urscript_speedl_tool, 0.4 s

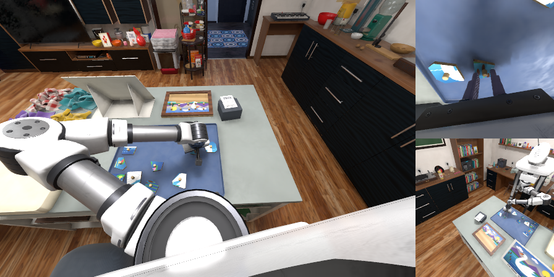R -65 576 372, -14 93 33, -92 0 -38, 25. Base. Camera 610, 0 80 60, 100 0 0

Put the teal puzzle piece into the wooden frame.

speedl(in_tool([0.003, 0.001, 0.009, 0.00, 0.00, 0.00]), a=5)
rq_move(255)
set_base([0.000, 0.000, 0.000])
